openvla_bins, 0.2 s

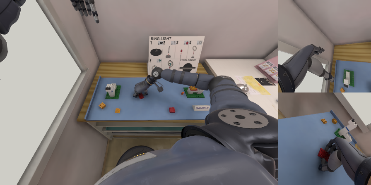R 7 30 692, -4 57 82, -96 21 -20, 19, tips 16 20 106, 18 64 107, 6 43 74, -10 40 66, -21 39 60. L -198 -324 390, 0 60 80, 56 67 -50, 96, tips 15 12 123, 21 -106 124, 4 -106 125, -13 -107 122, -28 -104 102. Head -24 53. Camera 1429, 0 -60 -80

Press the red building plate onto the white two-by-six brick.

128 128 128 128 128 128 4 129 136 126 129 124 125 128 128 126 128 128 126 128 128 126 128 128 128 128 128 128 255 128 128 128 128 128 128 128 128 128 128 128 128 128 128 128 128 128
